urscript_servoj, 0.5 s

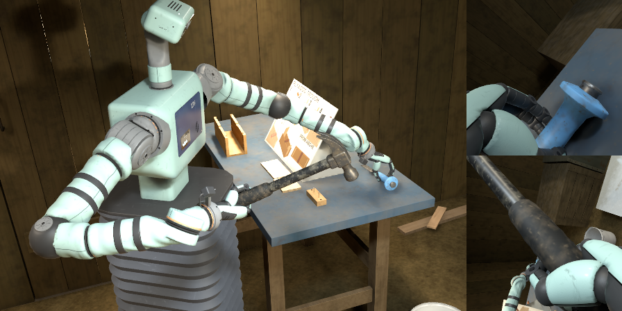R joints -24 69 22 124 -48 58 -135, 320 -277 380, -3 95 32, 72 24 -65, 0, tips 33 56 80, 18 29 62, -2 29 60. L joints 45 49 -54 47 48 -40 66, 599 484 25, 7 5 -100, -88 -47 -9, 21, tips 13 -24 104, 20 -58 105, 6 -57 105. Torso joints 329. Base. Camera 677 -1322 973, -30 85 -42, 95 30 -8
servoj([-0.4214, 1.2063, 0.3897, 2.1647, -0.8311, 1.0095, -2.3634]) # right
rq_move(255) # right
set_thumb([0.033, 0.056, 0.080]) # right
set_index([0.018, 0.029, 0.062]) # right
set_middle([-0.002, 0.029, 0.060]) # right
servoj([0.7818, 0.8543, -0.9379, 0.8137, 0.8381, -0.6968, 1.1455]) # left
rq_move(188) # left
set_thumb([0.013, -0.024, 0.104]) # left
set_index([0.020, -0.058, 0.105]) # left
set_middle([0.006, -0.057, 0.105]) # left
set_torso([0.329])
set_base([0.000, 0.000, 0.0000])

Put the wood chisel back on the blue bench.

servoj([-0.4157, 1.1940, 0.3911, 2.1688, -0.8366, 1.0066, -2.3874]) # right
set_thumb([0.030, 0.062, 0.075]) # right
set_index([0.017, 0.028, 0.053]) # right
set_middle([-0.003, 0.030, 0.051]) # right
servoj([0.8983, 0.7472, -0.9099, 0.5047, 1.2332, -0.7703, 0.7248]) # left
rq_move(235) # left
set_thumb([0.014, -0.038, 0.100]) # left
set_index([0.019, -0.051, 0.104]) # left
set_middle([0.005, -0.051, 0.103]) # left
set_base([0.000, 0.000, 0.0004])
